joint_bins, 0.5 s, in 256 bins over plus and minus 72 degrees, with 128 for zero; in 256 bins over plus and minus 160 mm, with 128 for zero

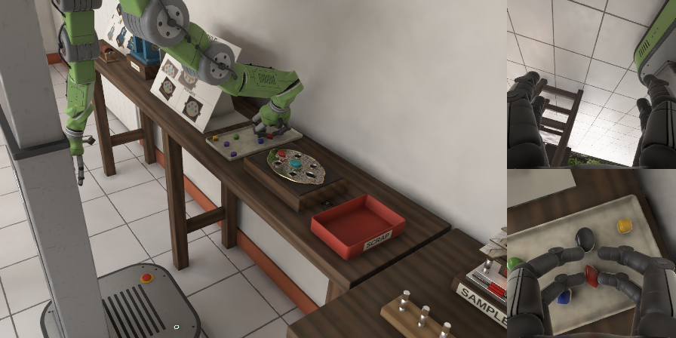R joints -10 19 17 36 54 -71 31, 573 13 799, 15 52 -84, 96 -28 0, 14, tips 18 -15 130, 18 15 131, -18 15 131, -18 -16 131. L joints 90 -3 17 24 134 43 -148, -7 440 592, -34 8 -94, 24 -96 -17, 126, tips 18 74 147, 18 -74 147, -18 -74 147, -18 74 147. Torso joints 829. Base. Camera -211 -1054 1478, 48 70 -53, 84 -55 3

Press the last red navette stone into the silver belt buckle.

128 126 130 129 128 127 129 10 128 128 126 128 124 126 128 125 125 128 131 126 128 128 128 128 128 128 128 255 128 128 128 128 128 128 128 128 128 128 128 128 128 128 128 128
